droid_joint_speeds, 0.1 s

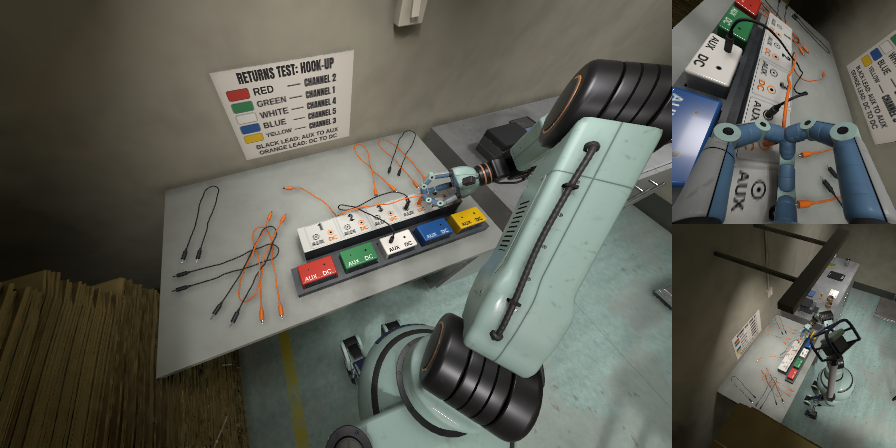R joints 50 41 97 51 89 -71, 375 -197 971, 23 85 -48, 97 -20 12, 0, tips 0 -6 134, 7 4 132, -3 6 133. Torso joints 268. Base. Camera 38 189 1503, 51 -17 -85, -31 -95 0

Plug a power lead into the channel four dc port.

[0.00, 0.00, 0.00, 0.00, 0.00, 0.00, 0.84, 0.000, 0.000, 0.000, 0.000, 0.000, 0.000, 0.000, 0.000, 0.000, 0.000, 0.000, 0.000, 0.00]
